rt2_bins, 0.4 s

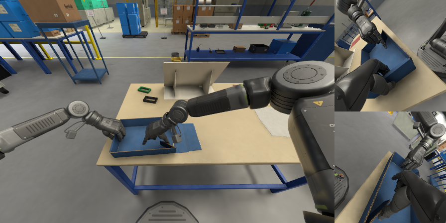R 402 57 49, 0 -1 -100, -2 100 -1, 72, tips 15 -13 123, 15 105 124, 6 44 74, -10 40 66, -21 39 60. L 435 257 28, 0 0 -100, -1 100 0, 4, tips 16 -37 124, 22 -56 125, 5 -56 125, -12 -55 121, -27 -54 109. Base. Head 0 39. Camera 123 2 531, 72 0 -70, 0 -100 0

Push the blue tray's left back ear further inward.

0 123 135 128 128 128 128 65 128 128 128 128 128 128 128 128 128 128 128 128 128 128 128 128 128 128 128 128 128 255 128 128 128 128 128 128 128 128 128 128 128 128 128 128 128 128 128 128 128 128
